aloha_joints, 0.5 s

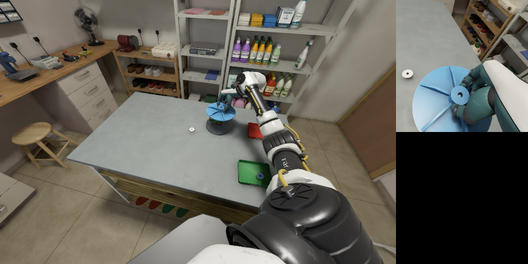R joints 35 51 74 66 -79 -5, 536 -515 982, 0 29 -96, 100 -1 0, 16, tips 15 26 124, 16 69 125, 7 44 67, -9 40 60, -21 40 54. Torso joints 358. Base. Head -33 45. Camera 75 -51 1460, 57 -38 -73, -54 -84 1
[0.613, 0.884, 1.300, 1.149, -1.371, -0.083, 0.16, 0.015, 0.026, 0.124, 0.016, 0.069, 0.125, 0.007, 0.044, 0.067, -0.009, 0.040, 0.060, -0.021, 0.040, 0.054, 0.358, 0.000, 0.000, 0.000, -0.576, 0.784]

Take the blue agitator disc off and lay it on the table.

[0.611, 0.776, 1.593, 1.006, -1.496, 0.183, 0.01, 0.017, 0.047, 0.118, 0.018, 0.049, 0.119, 0.007, 0.044, 0.063, -0.010, 0.041, 0.057, -0.021, 0.041, 0.051, 0.358, 0.000, 0.000, 0.000, -0.575, 0.784]
